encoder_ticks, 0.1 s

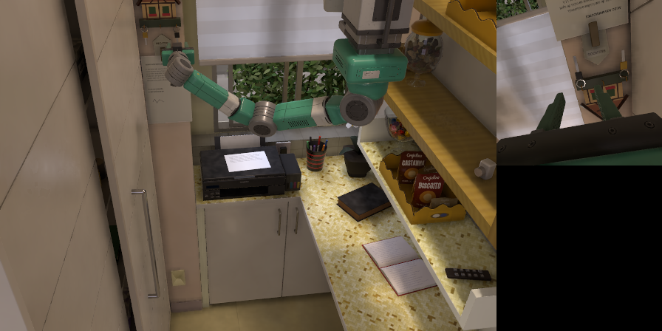R joints -56 62 -28 75 -59 -91 -129, 402 573 1656, 100 0 0, 0 100 0, 50. Torso joints 528. Base. Camera -1381 561 2374, 81 -11 -58, -13 -99 1
1406,2755,1732,2896,1376,1009,579,50,528,0,0,2048

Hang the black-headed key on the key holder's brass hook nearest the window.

done
